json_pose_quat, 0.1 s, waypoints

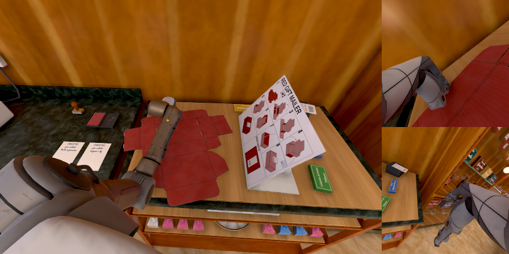R 562 -447 360, 21 -2 -98, 97 -8 21, 104, tips 9 -10 133, 25 112 135, 6 113 135, -11 113 131. L 693 540 25, 29 13 -95, -86 -39 -32, 0, tips 23 -48 87, 19 -53 135, 7 -47 80, -10 -43 71. Base. Head 33 45. Camera 122 44 658, 59 39 -71, 55 -83 0
{"right": {"position": [0.562, -0.447, 0.360], "rotation": [0.076, 0.732, 0.673, 0.071], "gripper": 0.104, "thumb": [0.009, -0.010, 0.133], "index": [0.025, 0.112, 0.135], "middle": [0.006, 0.113, 0.135], "ring": [-0.011, 0.113, 0.131]}, "left": {"position": [0.693, 0.540, 0.025], "rotation": [0.137, -0.830, 0.534, -0.089], "gripper": 0.000, "thumb": [0.023, -0.048, 0.087], "index": [0.019, -0.053, 0.135], "middle": [0.007, -0.047, 0.080], "ring": [-0.010, -0.043, 0.071]}, "base": [0.000, 0.000, 0.000], "head": [0.584, 0.784]}

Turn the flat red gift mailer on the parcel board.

{"right": {"position": [0.562, -0.447, 0.359], "rotation": [0.078, 0.731, 0.674, 0.071], "middle": [0.007, 0.113, 0.135]}, "left": {"position": [0.689, 0.540, 0.023], "rotation": [0.133, -0.830, 0.535, -0.088], "thumb": [0.022, -0.048, 0.087], "index": [0.019, -0.049, 0.134], "middle": [0.006, -0.047, 0.081], "ring": [-0.010, -0.043, 0.072]}, "head": [0.579, 0.782]}
